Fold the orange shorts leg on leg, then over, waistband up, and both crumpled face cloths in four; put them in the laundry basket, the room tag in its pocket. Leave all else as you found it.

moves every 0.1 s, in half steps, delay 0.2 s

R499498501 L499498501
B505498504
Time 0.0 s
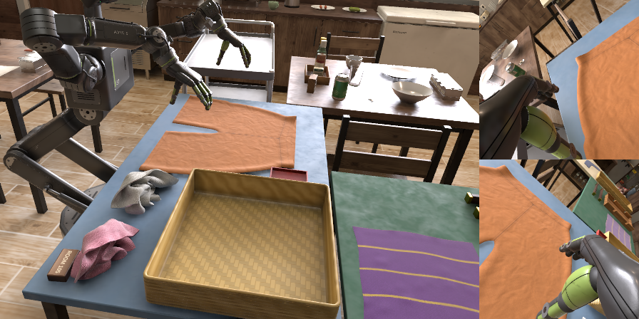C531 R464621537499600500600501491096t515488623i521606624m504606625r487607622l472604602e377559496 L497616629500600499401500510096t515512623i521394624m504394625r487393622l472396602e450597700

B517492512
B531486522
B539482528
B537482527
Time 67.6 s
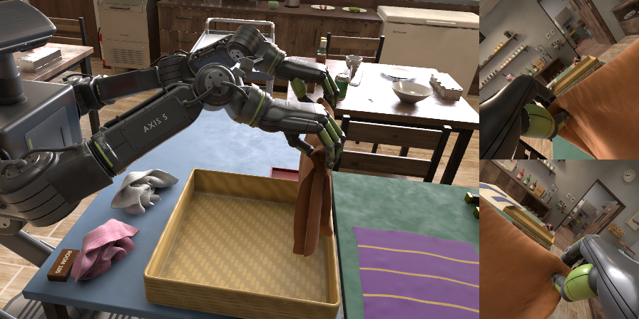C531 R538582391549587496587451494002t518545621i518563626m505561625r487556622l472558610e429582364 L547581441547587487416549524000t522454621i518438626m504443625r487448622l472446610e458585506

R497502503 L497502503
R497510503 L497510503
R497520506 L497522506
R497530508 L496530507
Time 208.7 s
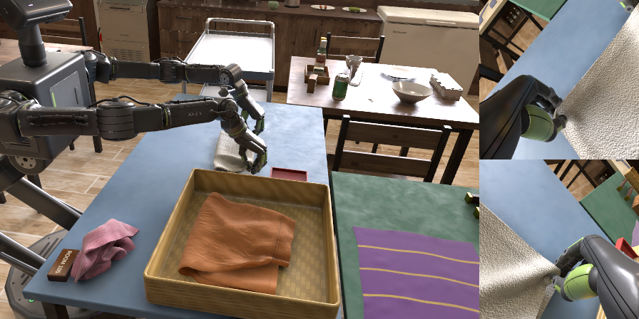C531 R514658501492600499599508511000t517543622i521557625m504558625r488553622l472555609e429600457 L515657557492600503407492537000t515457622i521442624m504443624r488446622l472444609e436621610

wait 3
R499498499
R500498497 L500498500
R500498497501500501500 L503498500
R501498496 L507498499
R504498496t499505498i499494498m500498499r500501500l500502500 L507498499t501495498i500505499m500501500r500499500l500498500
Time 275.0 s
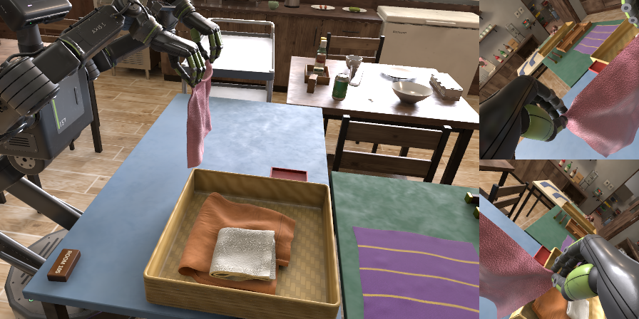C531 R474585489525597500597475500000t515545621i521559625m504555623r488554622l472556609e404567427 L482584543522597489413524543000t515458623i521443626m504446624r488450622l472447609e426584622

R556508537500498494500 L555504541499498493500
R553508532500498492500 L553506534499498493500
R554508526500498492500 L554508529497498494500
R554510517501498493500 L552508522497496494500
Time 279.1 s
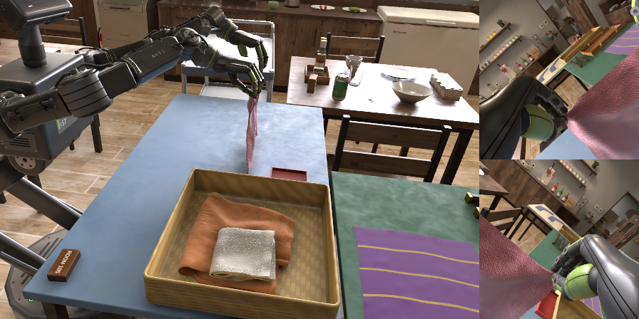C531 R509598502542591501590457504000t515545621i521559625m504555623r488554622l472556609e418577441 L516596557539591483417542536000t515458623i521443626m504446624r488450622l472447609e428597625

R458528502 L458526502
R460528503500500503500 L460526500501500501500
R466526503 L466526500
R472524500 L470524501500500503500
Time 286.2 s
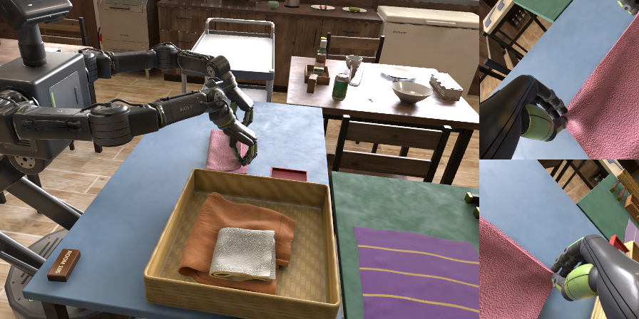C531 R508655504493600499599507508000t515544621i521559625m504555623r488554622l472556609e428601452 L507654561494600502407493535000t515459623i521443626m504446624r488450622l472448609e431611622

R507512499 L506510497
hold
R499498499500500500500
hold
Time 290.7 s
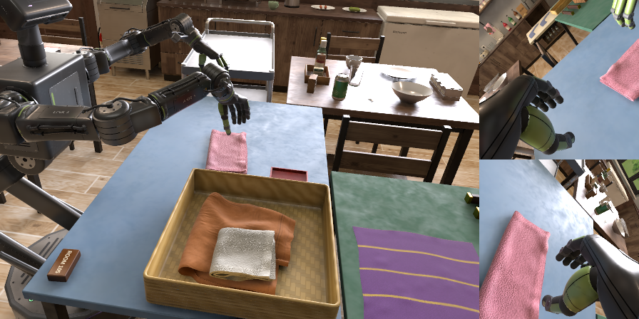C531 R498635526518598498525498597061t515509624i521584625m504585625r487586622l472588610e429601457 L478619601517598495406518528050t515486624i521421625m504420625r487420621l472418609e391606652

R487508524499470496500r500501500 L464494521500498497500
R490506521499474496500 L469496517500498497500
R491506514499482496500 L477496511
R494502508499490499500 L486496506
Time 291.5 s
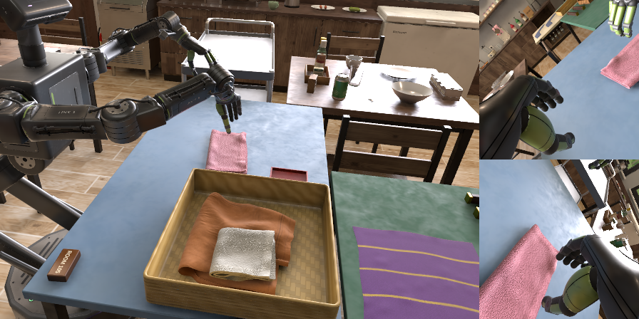C531 R496637533523597502498498600063t515508624i521586625m504586625r487587622l472589609e430604464 L469619607520598494406521527051t515486624i521421625m504420625r487419621l472417609e379607655

hold
R499502499
R499510499
R499520499
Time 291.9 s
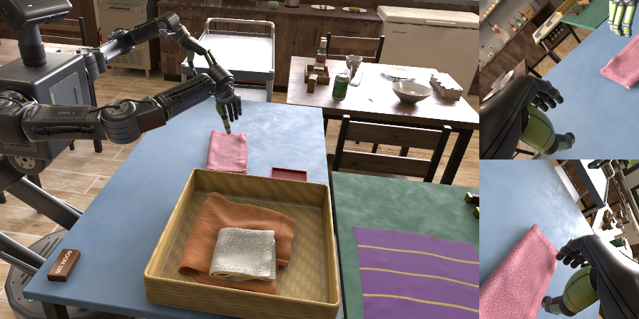C531 R496638533523597502498498600063t515508624i521586625m504586625r487587622l472589609e430604464 L469619607520598494406521527051t515486624i521421625m504420625r487419621l472417609e379607655

R496530499
R496538499
R499542499e500518494
R497546500500502500500
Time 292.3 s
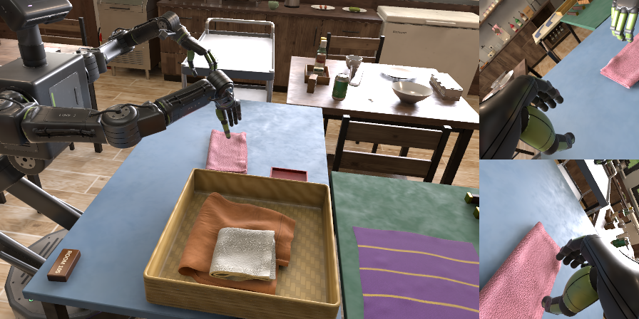C531 R496644533523597502498498600063t515508624i521586625m504586625r487587622l472589609e430608463 L469619607520598494406521527051t515486624i521421625m504420625r487419621l472417609e379607655

R497544500
R497542500
R499534499
R497522500
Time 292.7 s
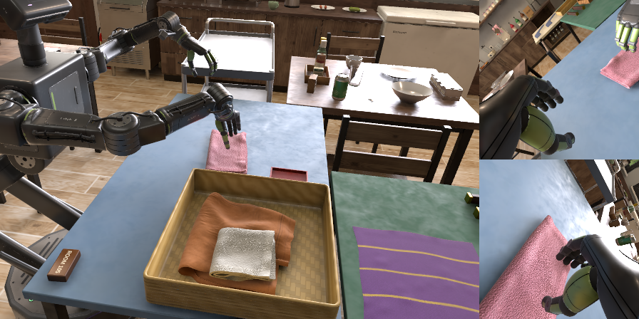C531 R495654533522597502499499600063t515508624i521586625m504586625r487587622l472589609e430613462 L469619607520598494406521527051t515486624i521421625m504420625r487419621l472417609e379607655

R499512499
R499504499
hold
hold
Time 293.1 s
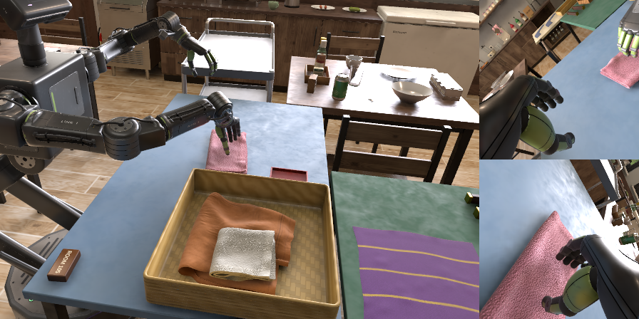C531 R496658533522597502499499600063t515508624i521586625m504586625r487587622l472589609e430615462 L469619607520598494406521527051t515486624i521421625m504420625r487419621l472417609e379607655

hold
R499498499
R499502499
R499504499
R499504499
R499504499
R499504499
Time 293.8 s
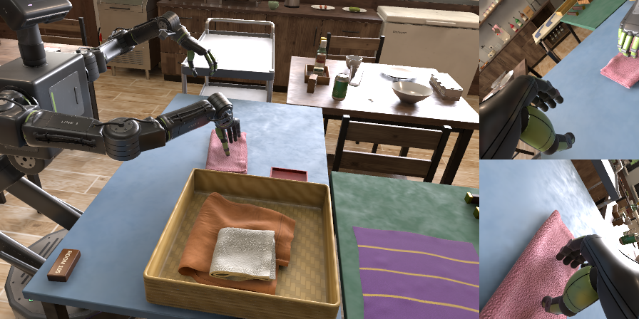C531 R496659533522597502499499600063t515508624i521586625m504586625r487587622l472589609e430616462 L469619607520598494406521527051t515486624i521421625m504420625r487419621l472417609e379607655

R500504500
R501504499
hold
R499502499i500501501
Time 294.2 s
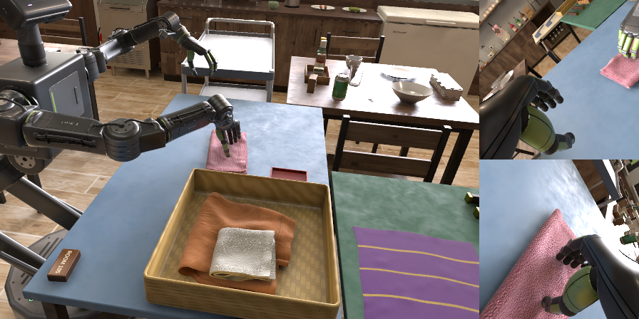C531 R496660533522597502499498600064t515508624i521586625m504586625r487587622l472589609e430616463 L469619607520598494406521527051t515486624i521421625m504420625r487419621l472417609e379607655

R499504499t500499501
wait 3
Rt500502500i500500499m500499501r500495500l500495500
R500506497t501510499i500496499m500497500
Rt501517499i500493500m500495500
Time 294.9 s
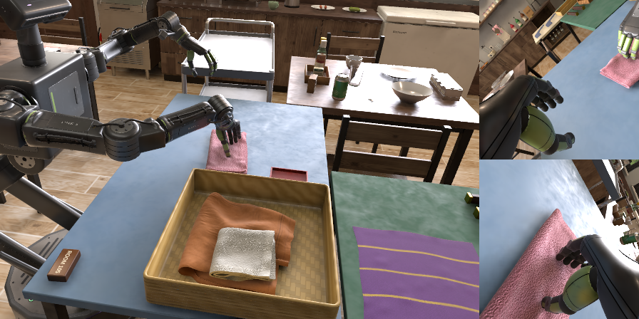C531 R496660533523597502499498600064t515507625i521585626m504586625r487587622l472588610e430617463 L469619607520598494406521527051t515486624i521421625m504420625r487419621l472417609e379607655

Rt501519498i500490500m500494499r500496500l500498499
R497504497t502517497i500488499m500492499r500494500l500495500
Rt501509498m500492499r500491500l500492500
R499504496t501502500i500495500m500495500r500494500l500494500
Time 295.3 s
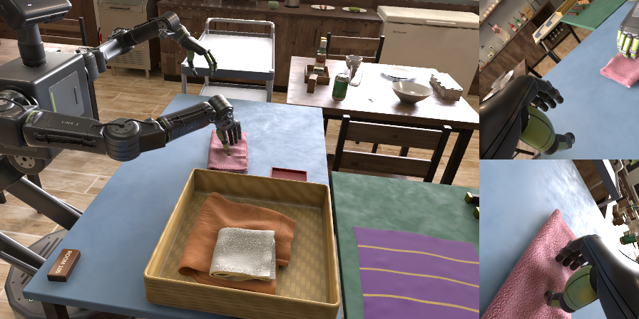C531 R496660534523597502499498600042t515523624i521579625m504580625r487581622l472582609e430617463 L469619607520598494406521527051t515486624i521421625m504420625r487419621l472417609e379607655

R499504496t500494502i500501501m500500501r500499500l500499500
Rt499488502i501504501m500504501r500505500l500505500
Rt499487502i501506501m500505501r500506500l500506500
Rt500488501i501506500r500504500
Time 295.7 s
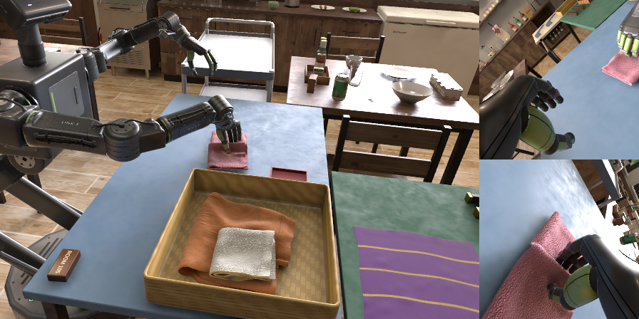C531 R496660534523597502499498600033t515526623i520574625m504575625r487575622l472577609e430617463 L469619607520598494406521527051t515486624i521421625m504420625r487419621l472417609e379607655

Rt501491500i500506500
Rt501493500
Ri500504501
Rt501505500i500499500m500498499r500494500l500494500
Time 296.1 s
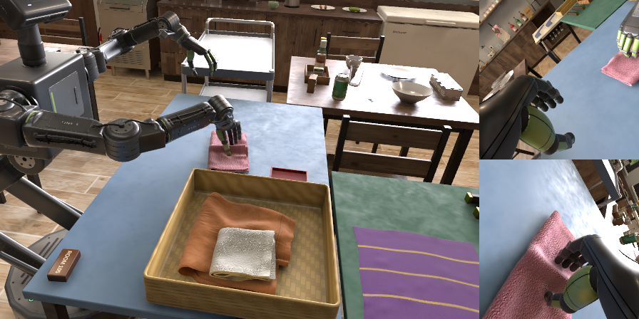C531 R496660533523597502499498600050t514514624i521578625m504579626r487580622l472582609e430617463 L469619607520598494406521527051t515486624i521421625m504420625r487419621l472417609e379607655

Rt502514499i500494500m500496499
Rt502521497i500490499m500495499
Rt502519497i500490499m500495500
Rt502515497i500490499m500495500r500496500l500496500
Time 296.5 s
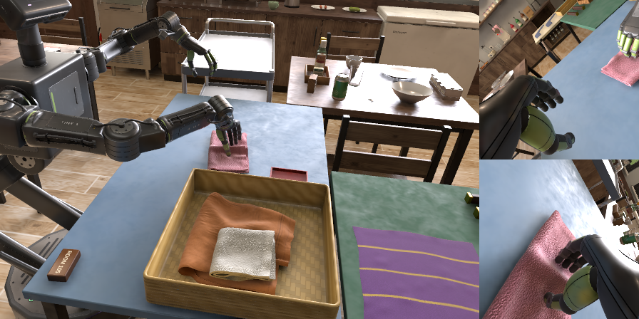C531 R496660533523597502499498600042t515520624i520577625m504577625r487574622l472576609e430617463 L469619607520598494406521527051t515486624i521421625m504420625r487419621l472417609e379607655

Rt501506499m500495500r500495500l500495500
R499506496t500504499i500493499m500495499r500494500l500494500
Rt500500501i501496500m500497500r500495500l500495500
Rt500502500i500496500m500497500r500496500l500496500
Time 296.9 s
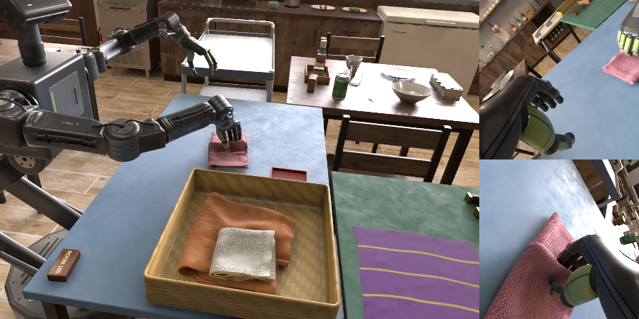C531 R496660534523597502499498600019t516536621i520568624m504570624r487570622l472572609e430617463 L469619607520598494406521527051t515486624i521421625m504420625r487419621l472417609e379607655

Rt500501500r500497500l500497500
Rt500507498i500494499m500496499r500497500l500497500
Rt500508498i500493499r500497500
Rt501508498m500496500l501498500
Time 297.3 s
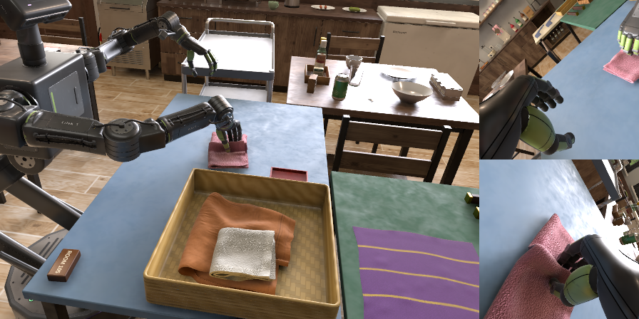C531 R496660534523597502499498600015t516536622i520565624m504567624r487565622l472567609e430617463 L469619607520598494406521527051t515486624i521421625m504420625r487419621l472417609e379607655

Rt501508498i500493499r500498500l501498500
Rm500496500r500498500l500498500
Rt501509497i500492498r500498500l500498500
Rm501496499r500497500l500497500
Rt501510497i500492498
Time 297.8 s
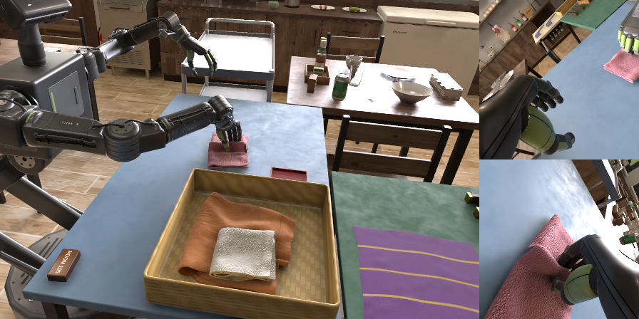C531 R496660534523597502499498600009t516539622i520563625m504563625r487561622l472563609e430617463 L469619607520598494406521527051t515486624i521421625m504420625r487419621l472417609e379607655

hold
Ri500492498m500496499
Ri500491498r500499500l500499500
hold
R499506496t501511496r500499500
Ri500491497m500496499r500499500l500499500
hold
R499506496r500499500
Ri500491497
hold
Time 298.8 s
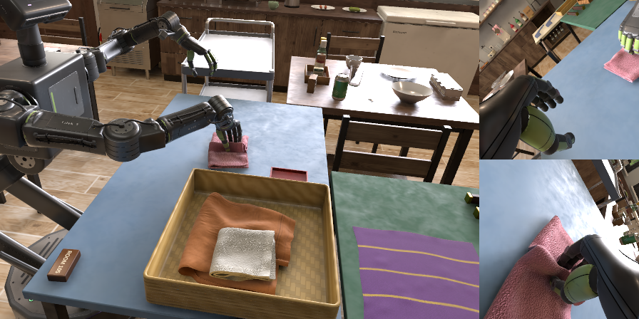C531 R496660534523597502499498600008t516539622i520562625m504562625r487558622l473559609e430617463 L469619607520598494406521527051t515486624i521421625m504420625r487419621l472417609e379607655

Rm500496498
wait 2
R499500496
R499492496
R499480496
R499466499
R499454499500502503500
R497450500
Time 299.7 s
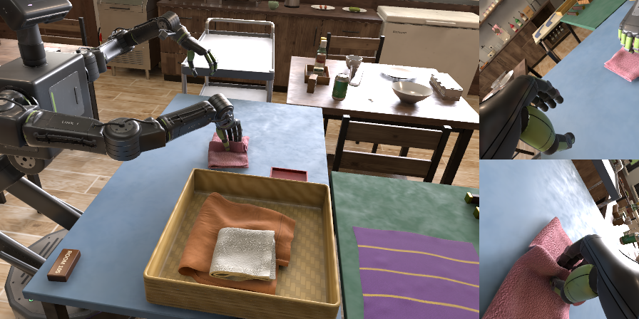C531 R496658533522597502499499600008t516539622i520562625m504562625r487558622l473559609e430615463 L469619607520598494406521527051t515486624i521421625m504420625r487419621l472417609e379607655

R499446499e503464509
R499448499e500456508 Le497498500
R499446499500500503500e497452511
R496448499e497458511
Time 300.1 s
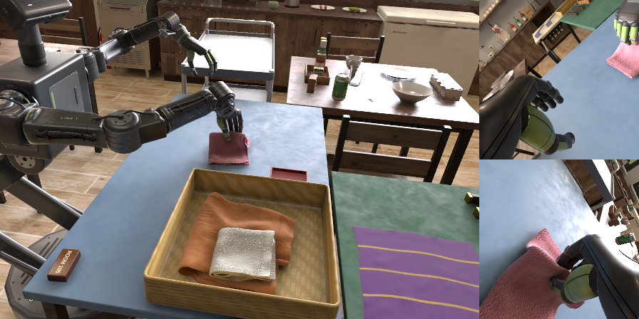C531 R496647533521598501500499600008t516539622i520562625m504562624r487558622l473559609e430607464 L469618607520598494406521527051t515486624i521421625m504420625r487419621l472417609e379607655

R497448500e497464514
R497448497501500501500
R499450496503506503500
R497448494503512503500
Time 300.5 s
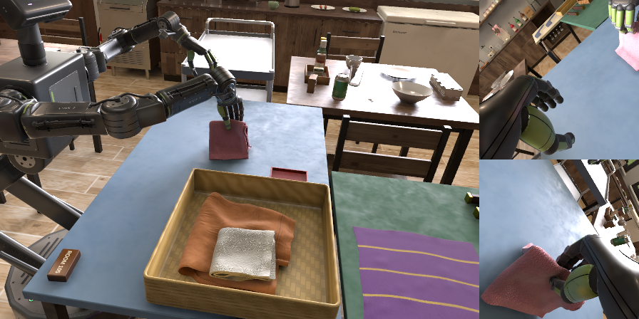C531 R496637533520598501500499600008t516539622i520562625m504562624r487558622l473559609e430599467 L469619607520598494406521527051t515486624i521421625m504420625r487419621l472417609e379607655

R497448491504516501500
R496448487506518503500
R497454486506516503500
R497462489504514501500
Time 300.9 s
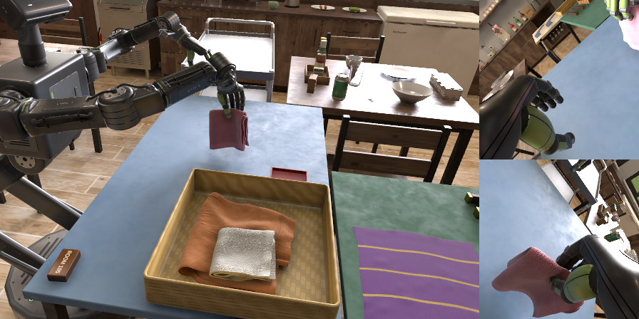C531 R496626532518598502509496600008t516539622i520562625m504562624r487558622l473559609e429594465 L469619607520598494406521527051t515486624i521421625m504420625r487419621l472417609e379607655

R497472491503510500500
R496482493501506501500t501511496
R496490496
hold
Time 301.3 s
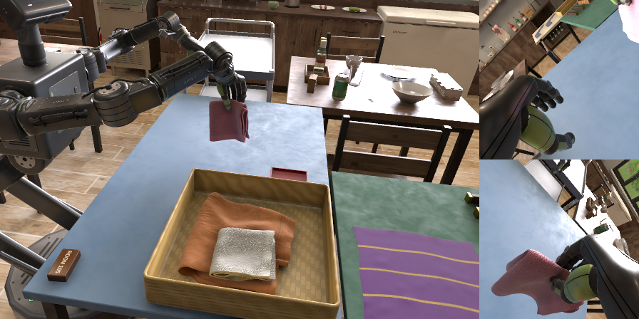C531 R496619530517599503518494598008t516539622i520562625m504562625r487558622l473559609e428592462 L469619607520598494406521527051t515486624i521421625m504420625r487419621l472417609e379607655

hold
hold
hold
hold
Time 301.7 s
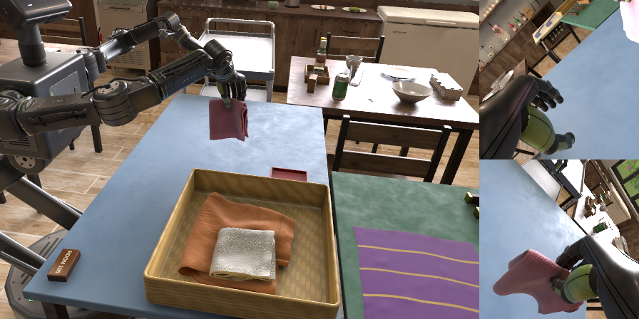C531 R496619530516599503519494598008t516539622i520562625m504562625r487558622l473559609e428591462 L469619607520598494406521527051t515486624i521421625m504420625r487419621l472417609e379607655

hold
hold
hold
hold
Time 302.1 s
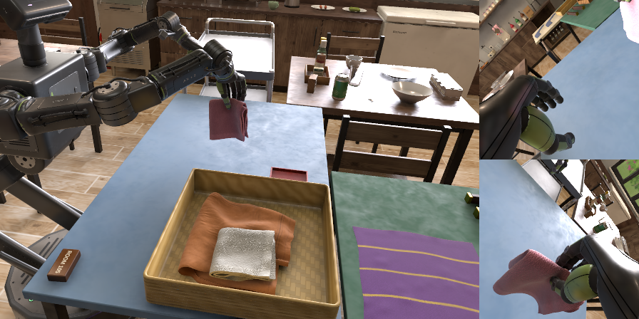C531 R496619530516599503519494598008t516539622i520562625m504562625r487558622l473559609e428591462 L469619607520598494406521527051t515486624i521421625m504420625r487419621l472417609e379607655

hold
hold
hold
hold
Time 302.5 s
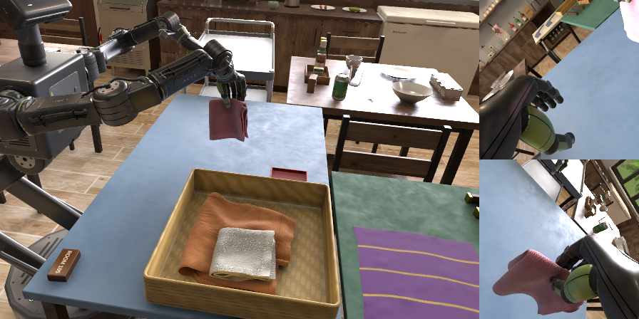C531 R496619530516599503519494598008t516539622i520562625m504562625r487558622l473559609e428591462 L469619607520598494406521527051t515486624i521421625m504420625r487419621l472417609e379607655

hold
hold
R499492496501504499500
R499486490503508497500
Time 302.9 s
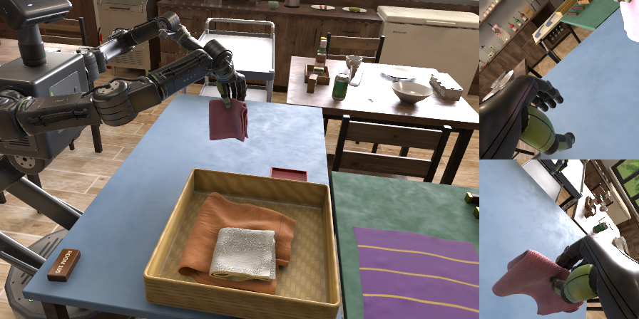C531 R496619530516599503519494598008t516539622i520562625m504562625r487558622l473559609e428591462 L469619607520598494406521527051t515486624i521421625m504420625r487419621l472417609e379607655

R499476482507512496500
R500470472510518496500
R502462465511524497500
R503458460513528496500
